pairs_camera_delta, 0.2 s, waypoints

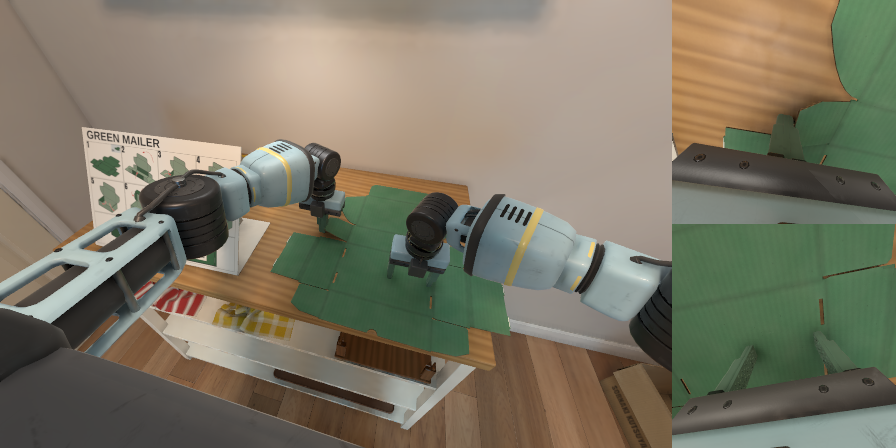R 174 125 616, 2 65 76, 97 17 -18, 80. L -36 9 735, -1 72 70, 96 20 -20, 0. Base. Head 15 44. Camera 533, 0 -72 -69

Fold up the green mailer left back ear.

R: position x=+0 y=+12 z=+10 rotation rx=+0.0 ry=-0.5 rz=+0.7 | L: position x=+8 y=-10 z=-11 rotation rx=-0.1 ry=+0.0 rz=+0.0 grip=+1
